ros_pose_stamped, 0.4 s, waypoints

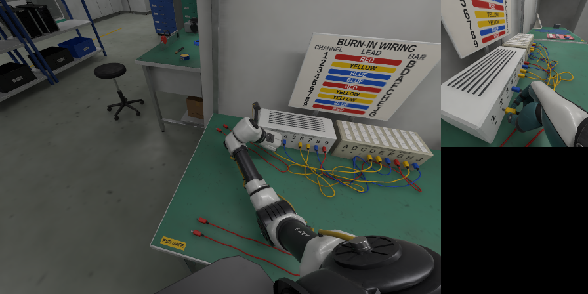R 514 -490 872, 46 -36 -81, -62 -79 0, 2, tips 16 35 124, 16 58 124, 7 45 63, -11 43 56, -22 41 51. Base. Head -25 44. Camera 88 -39 1435, 62 -30 -73, -42 -91 2
pose: {position: {x: 0.5138, y: -0.4898, z: 0.8716}, orientation: {x: 0.899, y: -0.311, z: 0.292, w: 0.099}}
gripper: {position: 0.0015}
thumb: {thumb_x: 0.0162, thumb_y: 0.0350, thumb_z: 0.1239}
index: {index_x: 0.0159, index_y: 0.0582, index_z: 0.1245}
middle: {middle_x: 0.0069, middle_y: 0.0449, middle_z: 0.0627}
ring: {ring_x: -0.0105, ring_y: 0.0429, ring_z: 0.0556}
little: {little_x: -0.0222, little_y: 0.0414, little_z: 0.0508}
base: {forward: 0.0000, left: 0.0000, turn_left: 0.000}
head: {pan: -0.437, tilt: 0.769}

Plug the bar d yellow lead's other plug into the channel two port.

pose: {position: {x: 0.5177, y: -0.4930, z: 0.8732}, orientation: {x: 0.899, y: -0.310, z: 0.292, w: 0.100}}
gripper: {position: 0.0000}
thumb: {thumb_x: 0.0161, thumb_y: 0.0471, thumb_z: 0.1199}
index: {index_x: 0.0179, index_y: 0.0458, index_z: 0.1200}
middle: {middle_x: 0.0068, middle_y: 0.0450, middle_z: 0.0635}
ring: {ring_x: -0.0107, ring_y: 0.0430, ring_z: 0.0553}
little: {little_x: -0.0215, little_y: 0.0415, little_z: 0.0518}
base: {forward: -0.0001, left: 0.0000, turn_left: 0.000}
head: {pan: -0.435, tilt: 0.769}
